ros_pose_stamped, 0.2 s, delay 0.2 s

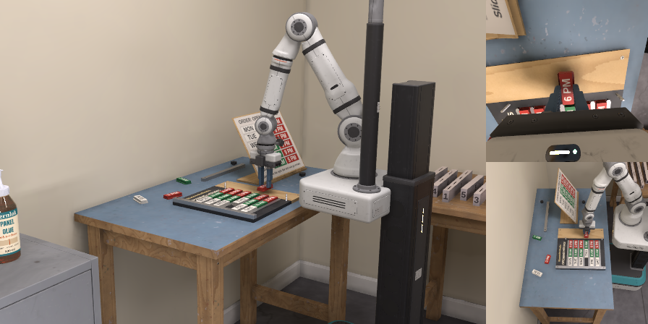R 362 127 48, 1 0 -100, -100 -9 -1, 23. Base. Camera -1015 1860 669, 63 -74 -24, -76 -65 0
pose: {position: {x: 0.3615, y: 0.1270, z: 0.0485}, orientation: {x: -0.737, y: 0.676, z: -0.002, w: 0.001}}
gripper: {position: 0.0229}
base: {forward: 0.0000, left: 0.0000, turn_left: 0.000}

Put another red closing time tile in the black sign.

pose: {position: {x: 0.3619, y: 0.1312, z: 0.0412}, orientation: {x: -0.748, y: 0.664, z: -0.001, w: 0.002}}
gripper: {position: 0.0000}
base: {forward: 0.0002, left: 0.0000, turn_left: 0.000}
